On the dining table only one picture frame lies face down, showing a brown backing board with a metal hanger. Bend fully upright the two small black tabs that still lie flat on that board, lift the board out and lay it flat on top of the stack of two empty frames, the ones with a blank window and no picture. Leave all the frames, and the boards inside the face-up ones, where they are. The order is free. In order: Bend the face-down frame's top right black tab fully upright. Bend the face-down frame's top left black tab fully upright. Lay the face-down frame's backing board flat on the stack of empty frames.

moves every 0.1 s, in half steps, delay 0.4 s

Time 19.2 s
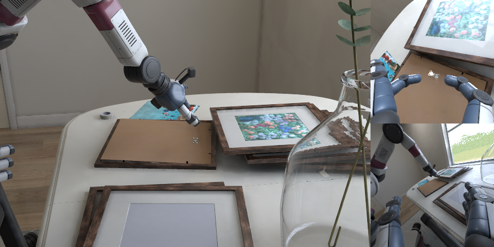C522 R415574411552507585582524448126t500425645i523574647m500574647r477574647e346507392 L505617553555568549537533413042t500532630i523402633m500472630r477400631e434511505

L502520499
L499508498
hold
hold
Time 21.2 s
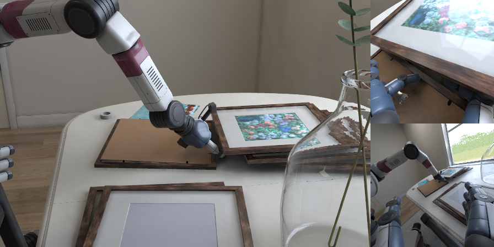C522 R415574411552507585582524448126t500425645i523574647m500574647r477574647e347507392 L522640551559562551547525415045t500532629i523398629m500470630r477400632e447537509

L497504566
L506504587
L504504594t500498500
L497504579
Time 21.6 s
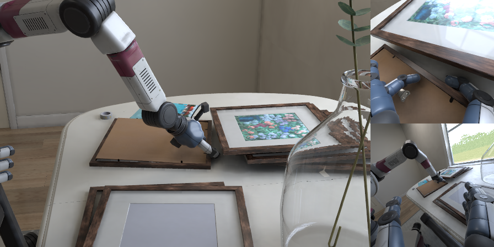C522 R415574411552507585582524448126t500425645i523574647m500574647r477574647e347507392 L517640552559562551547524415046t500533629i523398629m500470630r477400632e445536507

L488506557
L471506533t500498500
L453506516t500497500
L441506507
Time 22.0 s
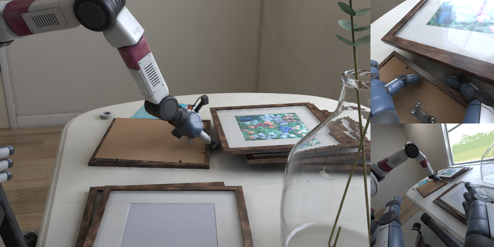C522 R415574411552507585582524448126t500425645i523574647m500574647r477574647e347507392 L518640569559562551547525415046t500533629i523398629m500470630r477400632e450534518

L436506505
L438504504
L444504504t500498499e497496491
L459506503e497498492
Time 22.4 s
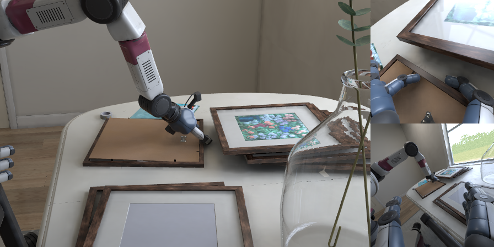C522 R415574411552507585582524448126t500425645i523574647m500574647r477574647e347507392 L511640575559562551547524415045t500533629i523398629m500470630r477400632e452531525

L473504501t500499499
L486502503
L496498501
L500488500
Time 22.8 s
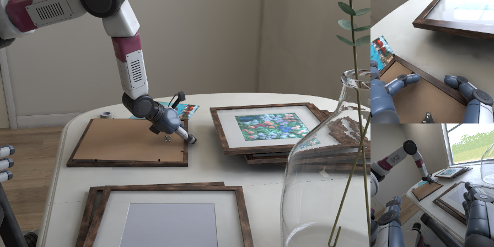C522 R415574411552507585582524448126t500425645i523574647m500574647r477574647e347507392 L500640575559562551547524415044t500531629i523398629m500470630r477400632e452528527

L498474501
L496468501t500501500
L496472501
L496486501
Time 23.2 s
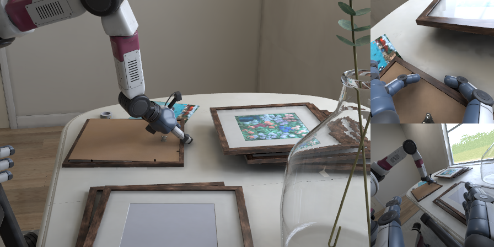C522 R415574411552507585582524448126t500425645i523574647m500574647r477574647e347507392 L498640575559562551547525415044t500531629i523398629m500470630r477400632e452527527

hold
L500498500
hold
L499498498500498500500
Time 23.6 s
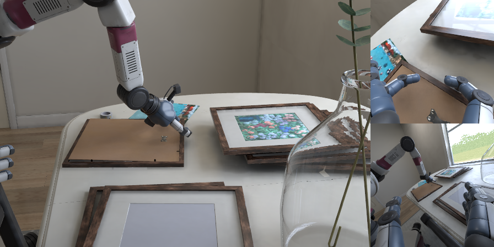C522 R415574411552507585582524448126t500425645i523574647m500574647r477574647e347507392 L497634576559562551547525415044t500532629i523398629m500470630r477400632e450522527

L500492487494492502500
L502484476486484503500
L504480469478474503500
L503484465470468506500
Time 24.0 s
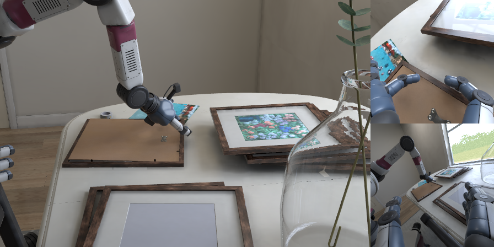C522 R415574411552507585582524448126t500425645i523574647m500574647r477574647e347507392 L497634576559562552547526415045t500532629i523398629m500470630r477400632e449521527

L502490468471470508500
L504494473477474506500e476500443
L503496478480478504500e483510449
L504496475478476503500e498482518
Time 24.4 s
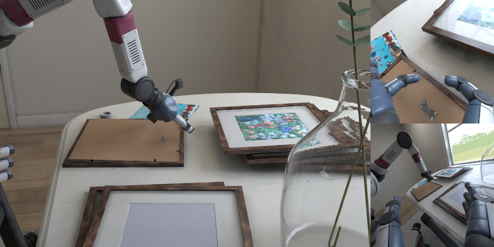C522 R415574411552507585582524448126t500425645i523574647m500574647r477574647e347507392 L497631570550570551559516421045t500532629i523398629m500470630r477400632e446516524

L505496471472468505500e515454607
L502498470466462507500e522458653
L499502466465462508500
L502502463465462508500
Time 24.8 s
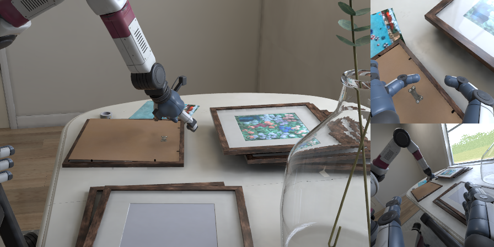C522 R415574411552507585582524448126t500425645i523574647m500574647r477574647e347507392 L498629564538580546572506431045t500532629i523398629m500470630r477400632e442515515

L502504463465462508500
L503508465465462508500
L503510465465462508500
L503514465466464507500
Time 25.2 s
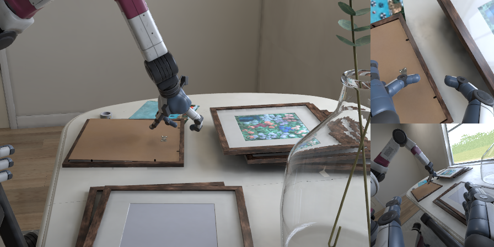C522 R415574411552507585582524448126t500425645i523574647m500574647r477574647e346507392 L498629557523591534588495453045t500532629i523398629m500470630r477400632e445507540

L502518468470468506500
L501520472476474504500
L500520481484484501500
L501516489492492501500
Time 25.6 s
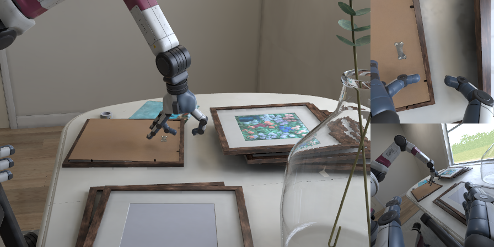C522 R415574411552507585582524448126t500425645i523574647m500574647r477574647e347507392 L499631549511598514598492482045t500532629i523398629m500470630r477400632e447511559

L500508494
L499504498
hold
hold
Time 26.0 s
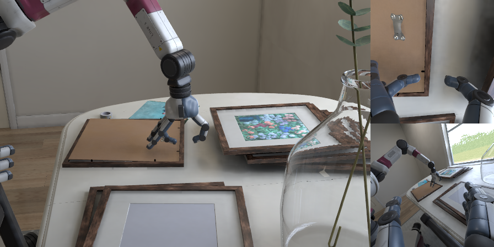C522 R415574411552507585582524448126t500425645i523574647m500574647r477574647e347507392 L499635543507600500600493500045t500532629i523398629m500470630r477400632e448516567

L500500500
hold
L500502500
L498506501
L498508501
L498510501
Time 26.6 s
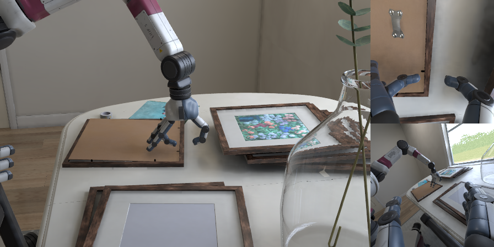C522 R415574411552507585582524448126t500425645i523574647m500574647r477574647e347507392 L499636543507600500600493500045t500532629i523398629m500470630r477400632e449517567

L500512500
L500512500
L500512500
L500512500r500495495
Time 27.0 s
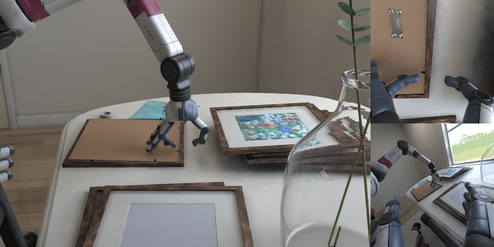C522 R415574411552507585582524448126t500425645i523574647m500574647r477574647e347507392 L498637543507600500600493500045t500532629i523398629m500470630r477400632e449518567

L500500500i500501501
Lr500496496
Li500500501r500496496
Li500500501
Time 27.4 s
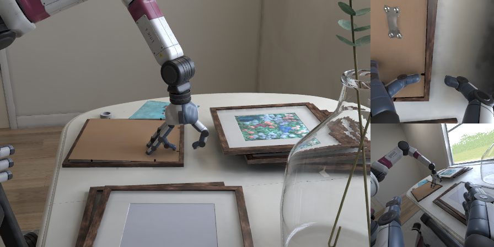C522 R415574411552507585582524448126t500425645i523574647m500574647r477574647e347507392 L498639543507600500600493500045t500532629i523397629m500470630r477399630e450520566

Lr500498498
Li500501500
Li500500499r500499499
L503514501499500504500
